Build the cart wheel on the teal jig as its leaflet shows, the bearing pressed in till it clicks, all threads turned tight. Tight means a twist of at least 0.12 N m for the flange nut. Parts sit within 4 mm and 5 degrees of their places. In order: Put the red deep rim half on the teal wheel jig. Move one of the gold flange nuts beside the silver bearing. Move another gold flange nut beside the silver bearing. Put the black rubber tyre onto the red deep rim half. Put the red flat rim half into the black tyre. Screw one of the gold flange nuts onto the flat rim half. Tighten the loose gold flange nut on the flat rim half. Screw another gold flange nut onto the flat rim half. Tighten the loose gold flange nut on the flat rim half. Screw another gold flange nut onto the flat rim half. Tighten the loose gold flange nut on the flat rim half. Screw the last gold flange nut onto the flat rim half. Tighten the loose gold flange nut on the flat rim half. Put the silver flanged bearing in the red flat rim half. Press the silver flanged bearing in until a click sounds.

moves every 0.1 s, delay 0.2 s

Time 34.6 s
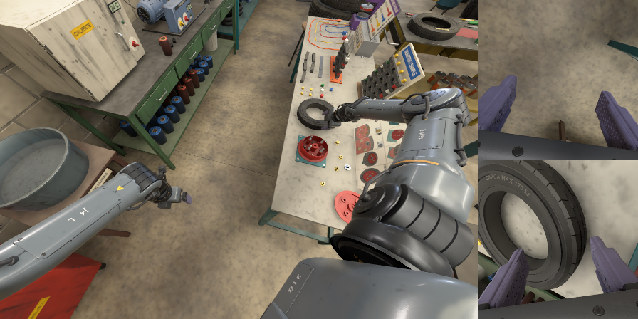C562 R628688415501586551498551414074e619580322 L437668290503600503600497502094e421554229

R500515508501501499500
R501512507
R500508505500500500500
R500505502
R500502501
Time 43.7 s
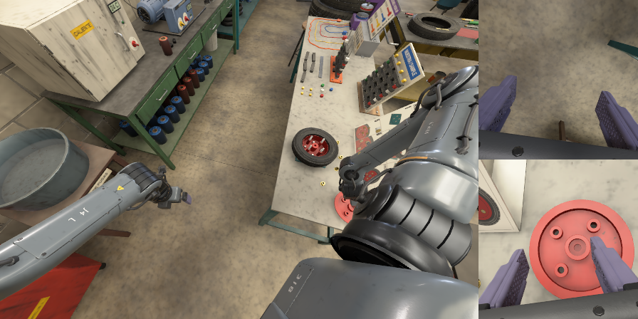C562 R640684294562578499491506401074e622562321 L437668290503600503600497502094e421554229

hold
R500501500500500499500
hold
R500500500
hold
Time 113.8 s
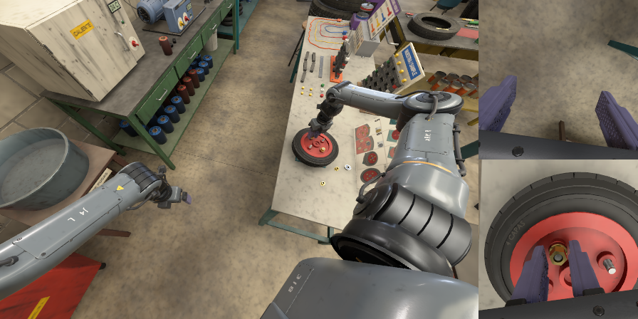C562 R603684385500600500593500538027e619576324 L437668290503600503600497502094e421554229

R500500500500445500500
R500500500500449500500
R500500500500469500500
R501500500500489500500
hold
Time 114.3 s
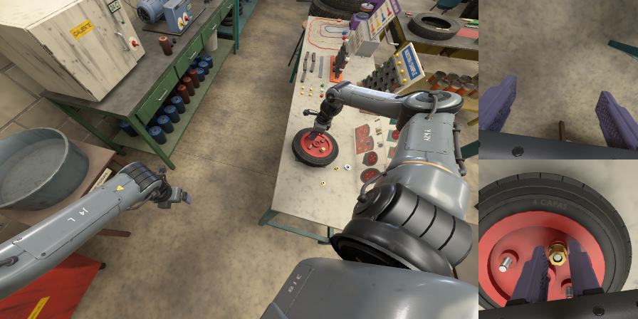C562 R602684385500600500521500598027e619576324 L437668290503600503600497502094e421554229

R500500500
hold
hold
R500500500500501500473
hold
hold
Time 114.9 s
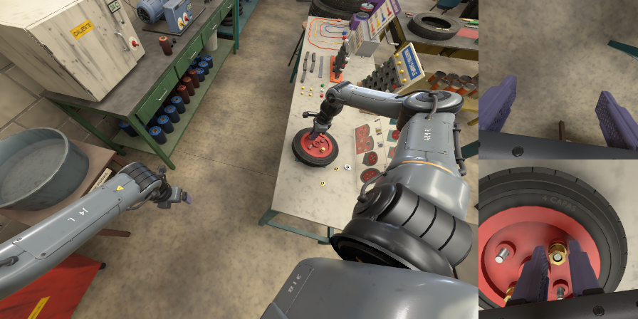C562 R603684385500600500517500599027e619576324 L437668290503600503600497502094e421554229

hold
hold
hold
R500500501500512500500
R500500501500534500500
R500500501500550500500
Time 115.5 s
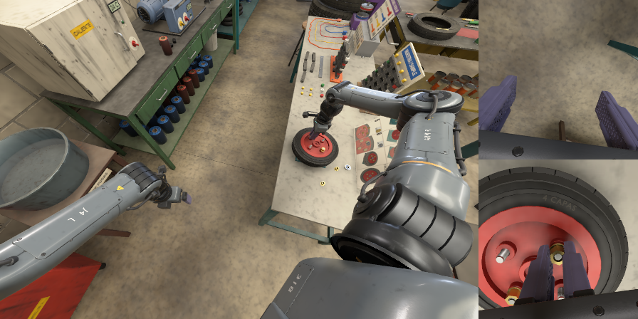C562 R603684385500600500525500597016e619576324 L437668290503600503600497502094e421554229

R500500501500555500500
R500500501501554500500
R500500501501554500500
R500500501500555500500
R500500501500555500500
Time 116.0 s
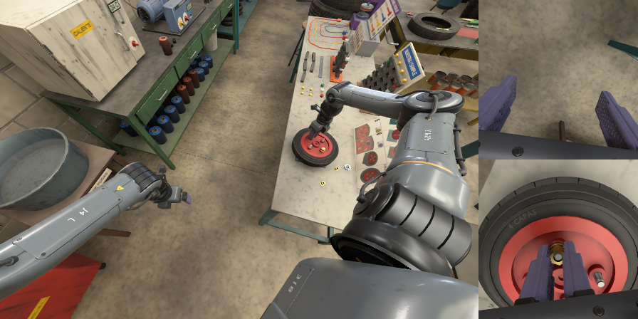C562 R603684385500600500595500531016e619576324 L436668290503600503600497502094e421554229

R500500501500555500500
R500500501500554500500
R500500501500554500500e501504498
R500500501500555500500
R500500501500555500500
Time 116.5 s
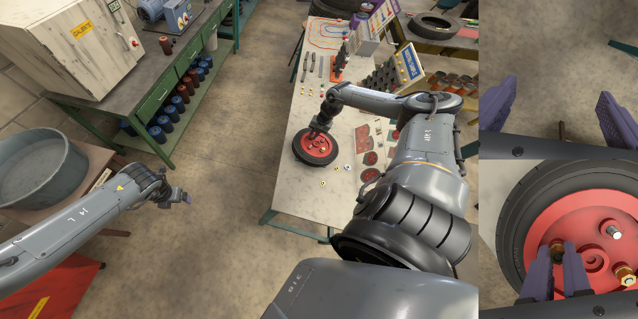C562 R602684385500600500575500434016e619577323 L437668290503600503600497502094e421554229

R500500501500555500500
R500500501500555500500e502507496
R500500501500554500500
R500500501500554500500
R500500501500555500500
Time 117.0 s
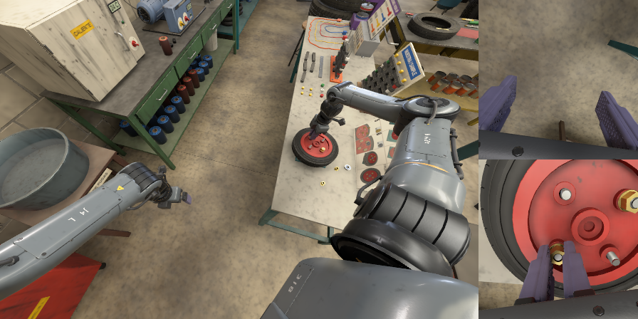C562 R602684385500600500480500402016e620581322 L437668290503600503600497502094e421554229

R500500501500555500500
R500500501500555500500
R500500501500542501500
R500500501500520500500
hold
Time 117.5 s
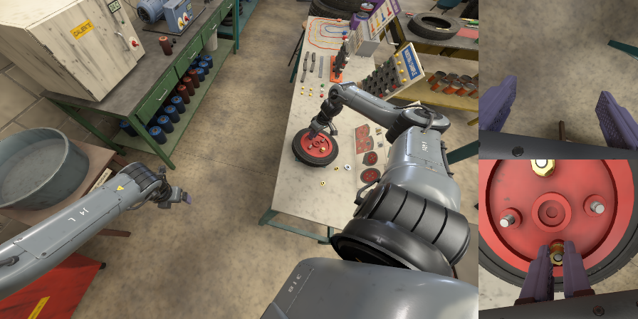C562 R603684385500600500408500462016e620588320 L436668290503600503600497502094e421554229

hold
R500500501501499500511
hold
hold
hold
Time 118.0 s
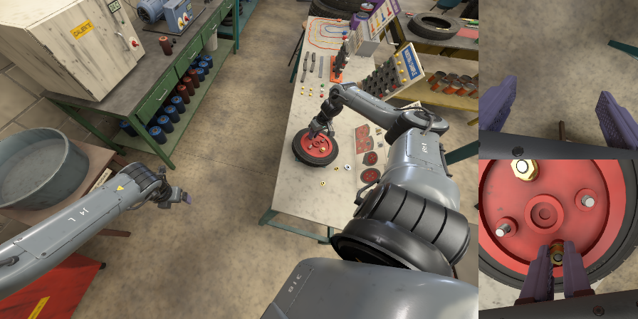C562 R603684385500600500406500466016e620588320 L437668290503600503600497502094e421554229

hold
R500500500
R500500499500496500500
R500500499500477500500
R500500500500456500500
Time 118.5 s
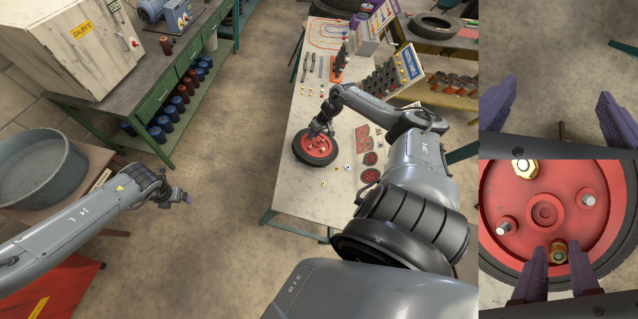C562 R603684385500600501407500463027e621588319 L437668290503600503600497502094e421554229

R500500501500447500500
R500500500500446500500
R500500500500445500500
R500500500500445500500
R500499501500446500500
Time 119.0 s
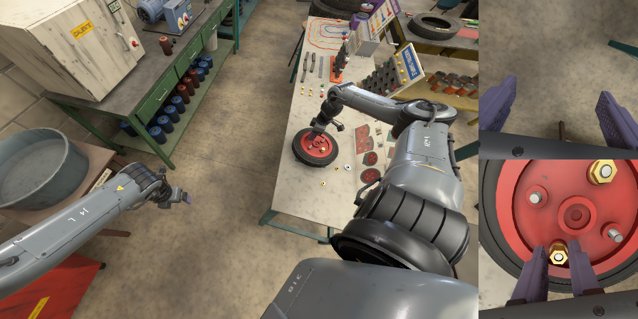C562 R603684385500600500476500403027e620581322 L437668290503600503600497502094e421554229

R500499500500446500500
R500500500500445500500
R500500500501445500500
R500500500501445500500
R500500500500446499500
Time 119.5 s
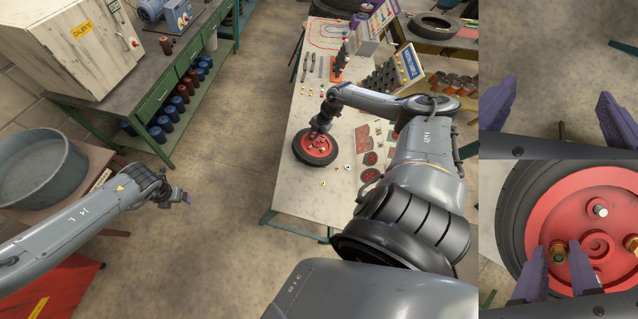C562 R602684385499600500572501431027e619577323 L436668290503600503600497502094e421554229

R500500501500446500500
R500500500500445500500
R500500500500445500500
R500500500500445500500
R500500500500445500500
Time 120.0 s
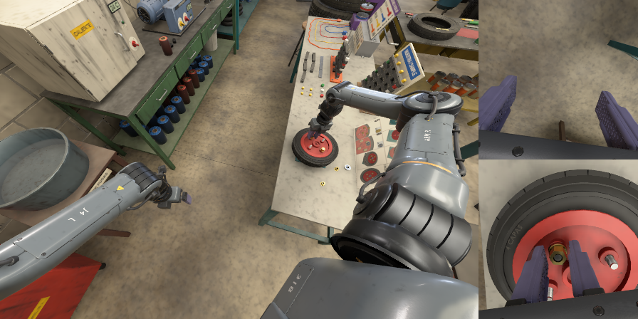C562 R603684385500600500596500527027e619577324 L437668290503600503600497502094e421554229

R500499501500445500500
R500500500500446500500
R500500500500450500500
R500500500500469500500
R500500500500489500500
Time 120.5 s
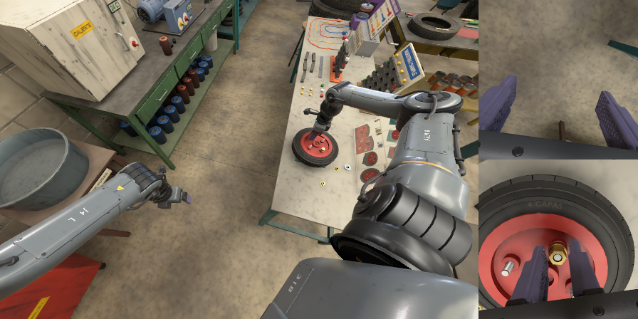C562 R602684385500600500527500596027e619576324 L437668290503600503600497502094e421554229

hold
hold
R500500500500500500473
hold
hold
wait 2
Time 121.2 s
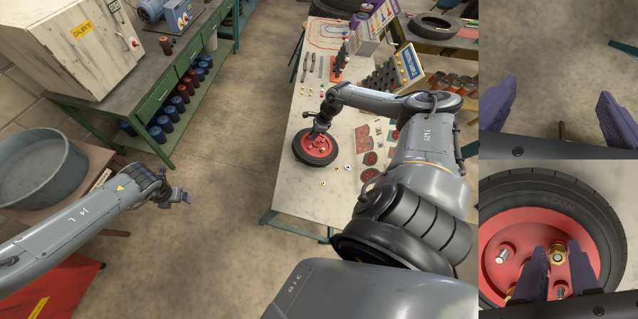C562 R602684385500600500517500599024e619576324 L437668290503600503600497502094e421554229

hold
R500500501500504500500
R500500501500523500500
R501500501501544500500
R501500501501553500500
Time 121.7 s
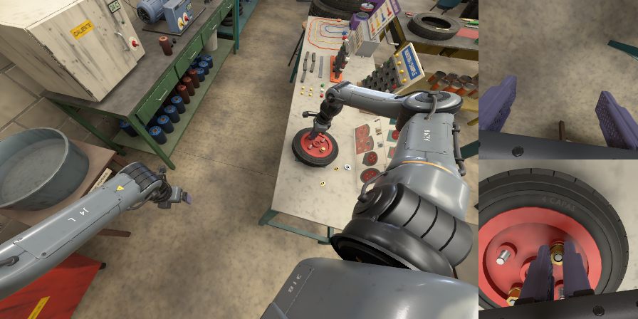C562 R602684385500600500532500595016e619577324 L437668290503600503600497502094e421554229

R501500501500555500500
R500500501500555500500
R500500500500555500500
R500500500500554500500
R500500500500554500500
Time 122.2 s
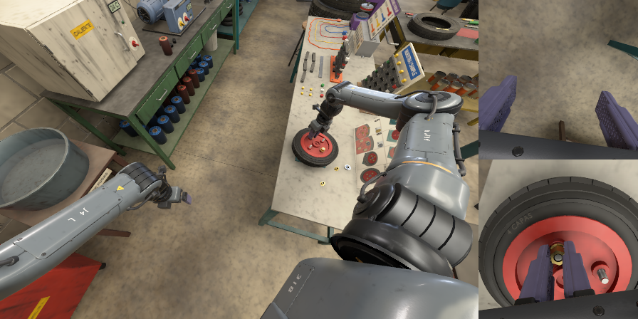C562 R603684385500600500598500521016e619576324 L437668290503600503600497502094e421554229

R500500500500555500500
R500500500500555500500
R500500500500555500500e501504499
R500500500500555500500
R500500500500555500500
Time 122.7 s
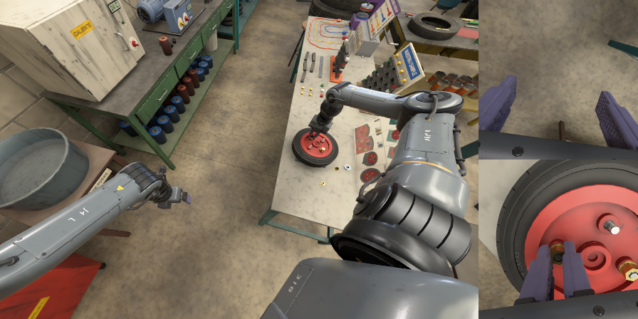C562 R603684385500600500567500426016e619577323 L437668290503600503600497502094e421554229

R500500500500554500500
R499500500500554500500
R499500500500555500500e502512497
R499500501500555501500
R499500501500555501500
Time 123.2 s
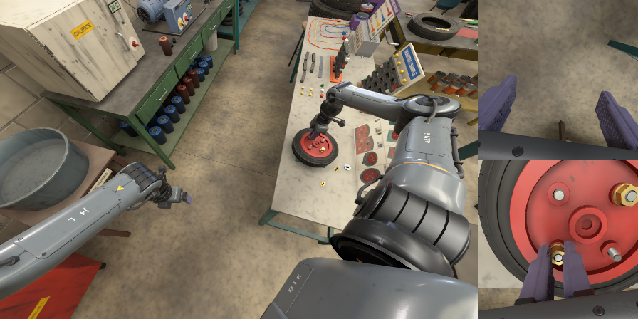C562 R603684385500600500469500405016e620580322 L437668290503600503600497502094e421554229

R499500501500554501500
R499500501500550501500
R499500501500532500500
hold
hold
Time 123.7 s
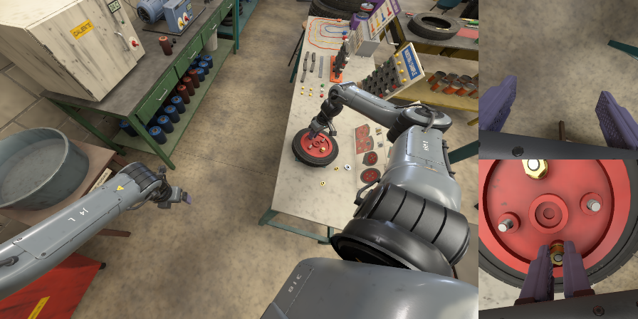C562 R603684385500600500406500465016e620587320 L437668290503600503600497502094e421554229

hold
R500500501500500501511
hold
hold
R500500501501499500500
hold
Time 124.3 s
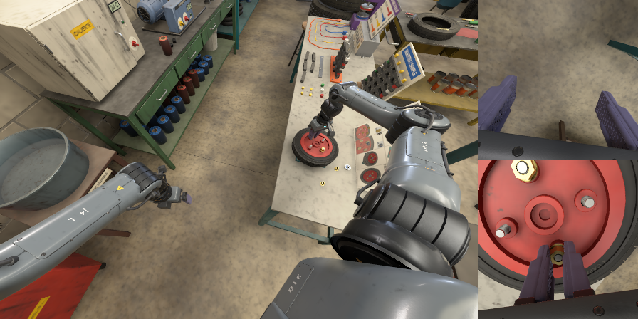C562 R603684385500600500406500467016e620587320 L436668290503600503600497502094e421554229

hold
R500500500500487500500
R500500500500465500500
R500500500500450500500
R499500500500446500500
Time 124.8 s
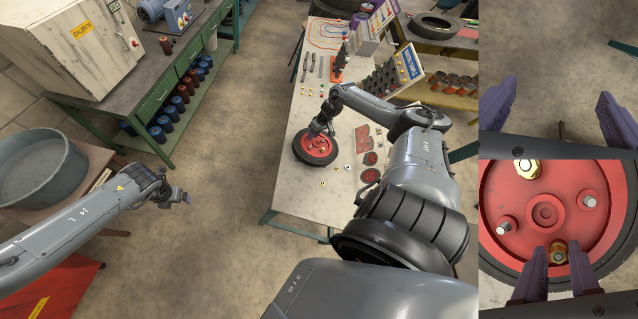C562 R603684385500600501412500452027e621585320 L437668290503600503600497502094e421554229

R499500500500445500500
R500499500500445500500
R500499500500446500500
R500500500500446499500
R500500500500445500500
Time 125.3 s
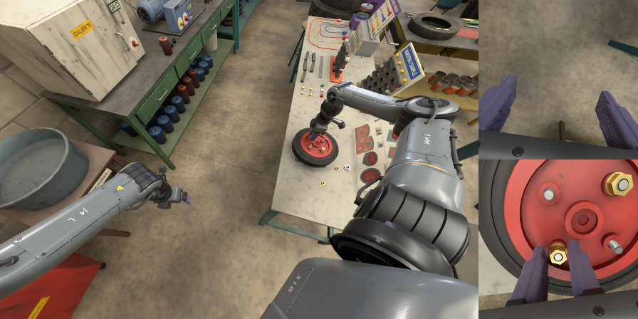C562 R603684385500600500497500400027e619579323 L437668290503600503600497502094e421554229

R500500500500445500500
R500500501501445500500
R500500500500446500500
R500500500500446500500
R500500500500445500500
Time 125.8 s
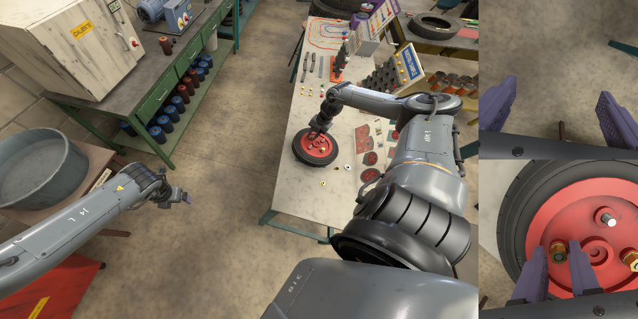C562 R602684385500600500585500447027e619577323 L437668290503600503600497502094e421554229

R500500500500445500500
R500500500500446500500
R500500500501445500500
R500499501501445500500
R500500500500446500500
